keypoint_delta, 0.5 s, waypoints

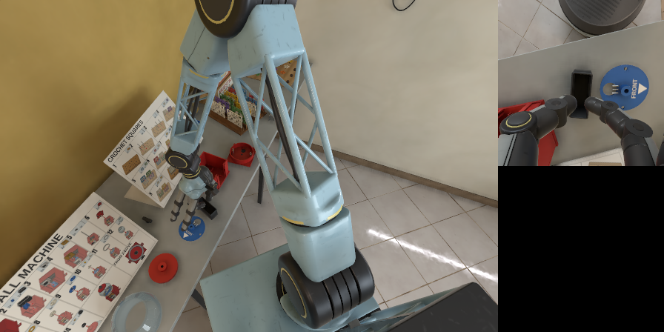R -168 817 456, 9 100 -3, -64 4 -77, 10, tips 0 -18 176, 30 125 157, 0 15 178, -30 125 157. Base. Camera 919, 0 80 60, 100 0 0

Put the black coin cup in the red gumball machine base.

R494505490483502509475500504t500500500i500499500m500500500r500500500 B500500500
